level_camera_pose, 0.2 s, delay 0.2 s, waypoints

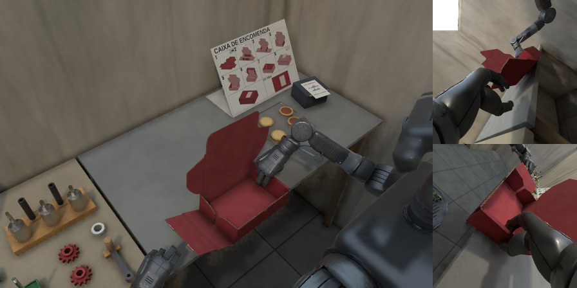R 168 960 773, -20 98 9, -73 -8 -68, 5, tips 14 34 124, 23 54 124, 7 54 123, -10 44 55, -22 42 51. L -130 934 471, 17 64 75, -52 71 -48, 30, tips 15 -23 124, 23 -68 125, 6 -68 125, -10 -40 66, -21 -39 59. Base. Camera 1838, 0 71 71, 100 0 0
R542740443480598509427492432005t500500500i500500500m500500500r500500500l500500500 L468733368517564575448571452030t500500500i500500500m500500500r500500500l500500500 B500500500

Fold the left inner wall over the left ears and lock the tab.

R542742443480598508428491432000t502517494i499496498m499497498r500500501 L468737369517564575448571452024t500496500i500502500m500502500 B500501500
